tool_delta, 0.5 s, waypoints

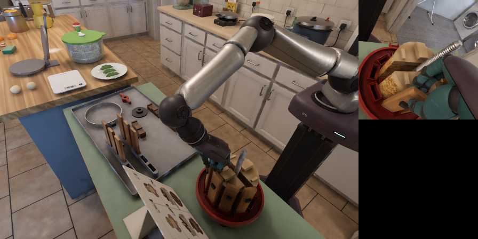R 118 493 358, 2 100 -2, 100 -2 -8, 7, tips 15 36 124, 23 58 125, 6 57 125, -10 43 56, -22 42 51. Base. Camera 1536, 2 66 75, 100 -4 0

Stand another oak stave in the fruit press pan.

R500500500501500501516t500493500i500508500m500509500r501497503l500500503
